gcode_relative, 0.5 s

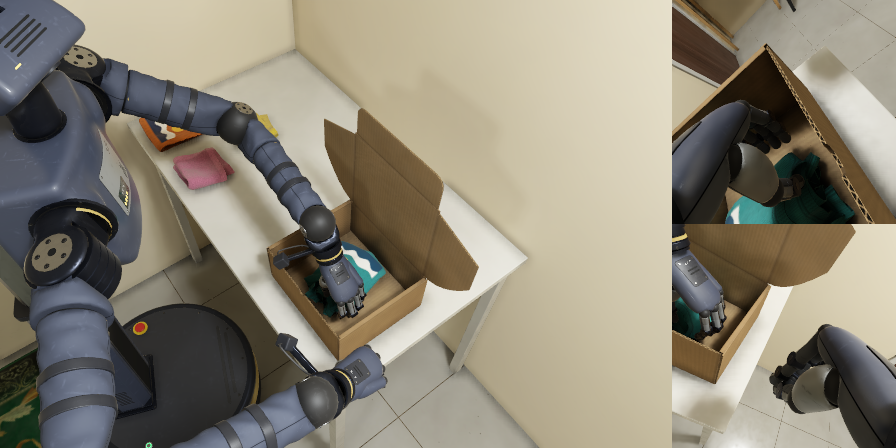R 476 -386 964, 1 22 -97, 94 34 9, 0, tips 13 41 124, 22 49 125, 4 51 125, -13 51 121, -28 53 109. L 495 -180 843, -5 14 -99, -34 93 14, 41, tips 16 -19 124, 21 -75 125, 4 -76 126, -12 -76 122, -27 -79 109. Base. Camera 347 -730 1933, 16 56 -81, 96 -27 0

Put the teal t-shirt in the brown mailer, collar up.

T2 G91 G1 X-1.8 Y-2.9 Z-15.6 A0.0 B0.0 C0.0 S44.0
T2 M100 (middle) 0.0 -0.5 -0.5
